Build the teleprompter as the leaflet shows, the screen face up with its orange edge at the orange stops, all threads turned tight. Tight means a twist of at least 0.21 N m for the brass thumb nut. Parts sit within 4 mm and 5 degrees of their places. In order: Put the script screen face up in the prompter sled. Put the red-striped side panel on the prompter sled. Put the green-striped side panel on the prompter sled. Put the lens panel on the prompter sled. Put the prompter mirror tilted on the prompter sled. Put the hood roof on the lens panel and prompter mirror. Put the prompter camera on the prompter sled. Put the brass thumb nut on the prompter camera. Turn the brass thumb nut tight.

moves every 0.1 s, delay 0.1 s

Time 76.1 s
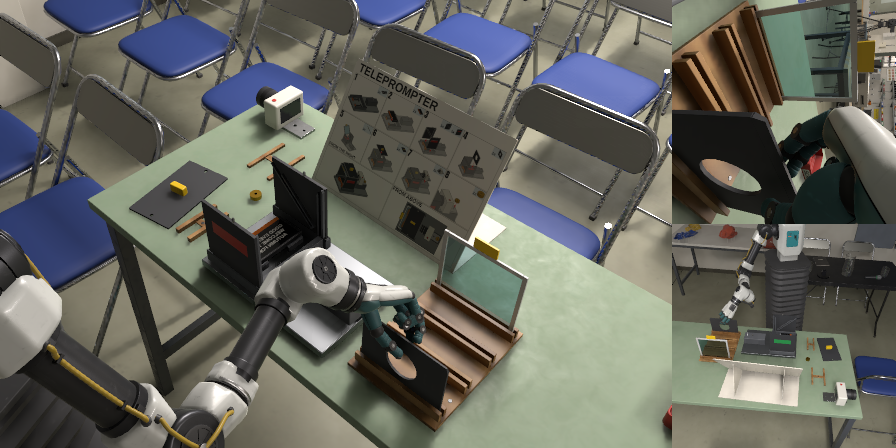C544 R527734423546576454568503573024t515528625i524566626m506567625r490541566l478539559e447702360

Rt500505500i500494500m500495500
Rt500506500i500494500m500495500
Rt500506500i500493500m500495500
Rt500506500i500494500m500495500
Rt500506499i500493499m500495500
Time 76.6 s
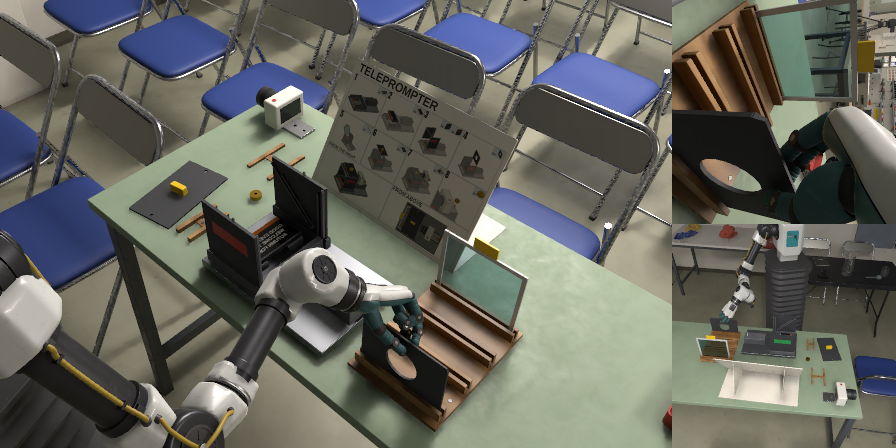C544 R527734423546576454568503573007t515536625i524557626m506559625r490541566l478539559e447702360

Rt500506499i500494499m500495500
Rt500501499i500498499m500495500
Ri499499499m500495500
Rt502518494i497491497m500494497r500500499
Rt504533486i496485494m499489493r500500497l501501498
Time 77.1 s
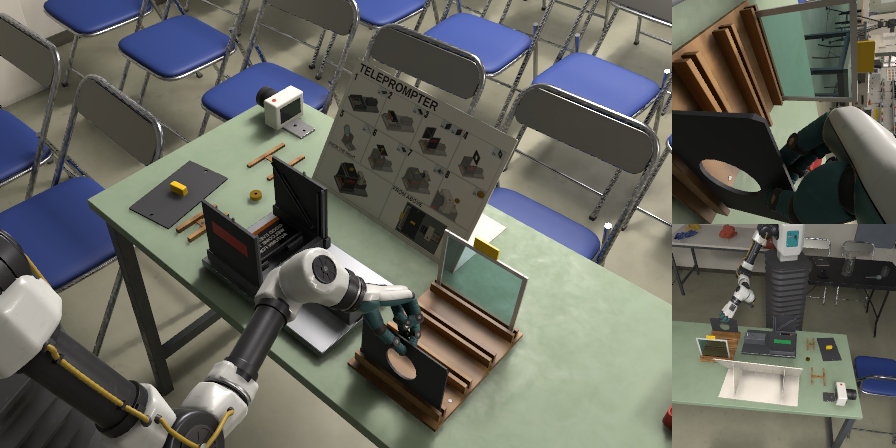C544 R527734423546576454568503573003t515536625i524554626m506553626r490541566l478539559e447702360

Rt506543476i495480490m499484488
Rt506540477i494479489r500500497l501501497
Rm499482489r500500497
Rl500500498
Rr500500497l500500498
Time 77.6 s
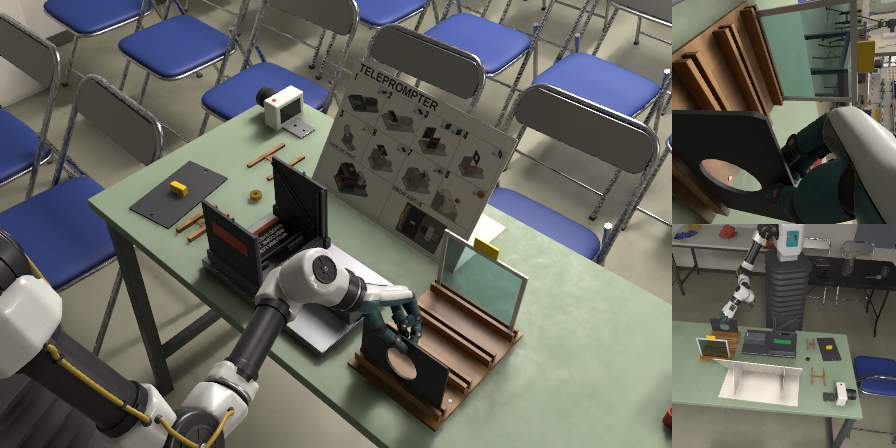C544 R527734423546577455568502573000t515540624i525553626m506554625r490541561l479540556e447702360

hold
Rt505539478i493479490l501498500
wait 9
R499491500
R499483500
R499474500
